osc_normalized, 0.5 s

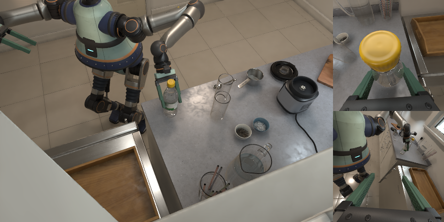R 381 -76 249, -28 77 -57, 77 54 35, 80. L 305 534 95, 47 46 -75, 71 -71 1, 63. Camera 853 754 918, -50 -23 -83, -40 91 0

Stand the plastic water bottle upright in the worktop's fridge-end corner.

[0.000, 0.000, 0.000, 0.000, 0.000, 0.000, -1.00, 0.005, 0.000, -0.012, 0.007, -0.003, -0.001, -1.00]
